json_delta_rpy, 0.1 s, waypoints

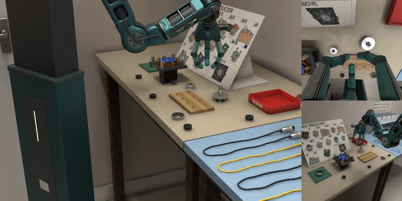R 420 -216 969, 1 0 -100, -82 -57 -1, 25, tips 0 -14 152, 21 12 152, -20 12 152. Base. Camera -900 -1110 1477, 69 61 -38, 65 -76 -3

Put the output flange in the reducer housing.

{"arm": {"position": {"x": -13.2, "y": -59.8, "z": -19.6}, "rotation": {"roll": -0.2, "pitch": -0.1, "yaw": 0.3}, "grip": 0.16, "thumb": {"thumb_x": 0.0, "thumb_y": 0.8, "thumb_z": -1.0}, "index": {"index_x": 0.8, "index_y": 0.3, "index_z": 0.2}, "middle": {"middle_x": -0.1, "middle_y": -0.4, "middle_z": 0.0}}, "base": {"forward": 0.2, "left": 0.0, "turn_left": 0.0}}
